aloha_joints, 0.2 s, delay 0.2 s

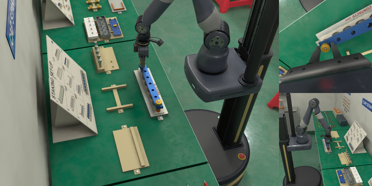R joints 23 33 114 -1 32 168, 369 -132 881, 1 -1 -100, 18 98 -1, 37. Torso joints 526. Base. Camera 698 1082 1925, -18 -68 -71, -97 25 0
[0.402, 0.581, 1.984, -0.009, 0.565, 2.929, 0.34, 0.526, 0.000, 0.000, 0.000]

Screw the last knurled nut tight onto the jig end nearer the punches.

[0.405, 0.580, 1.988, -0.006, 0.559, 2.448, 0.34, 0.526, 0.000, 0.000, 0.001]
